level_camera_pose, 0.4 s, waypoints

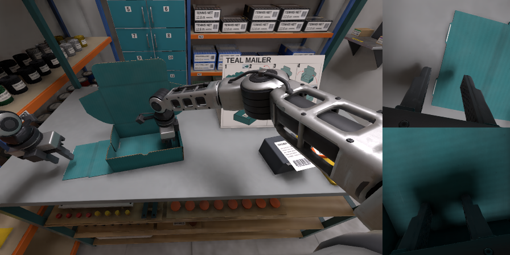R -91 485 396, 0 100 0, -24 0 97, 40. L -448 453 306, 4 98 19, 97 -9 23, 41. Base. Head -15 45. Camera 500, 0 70 71, 100 0 0
R477621349500600500476500597040 L388613327504598519597491523041 B500500500 E500500

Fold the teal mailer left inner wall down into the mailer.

R477624349500600501477500597040 L388618329505598519597491523041 E504498
